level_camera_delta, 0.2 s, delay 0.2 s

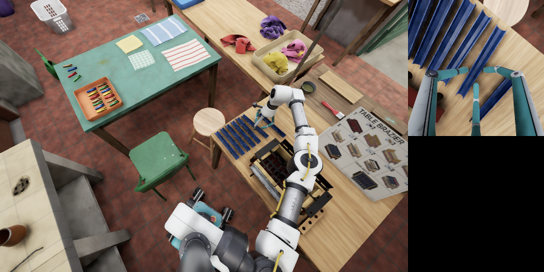R 335 949 490, -9 99 -8, 74 12 66, 44, tips 0 -29 199, 24 14 199, -25 14 199. Base. Camera 973, 0 91 41, 100 0 0

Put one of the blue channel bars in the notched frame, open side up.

R500508500500500500499t500502500i499500500m501500500 B500500500
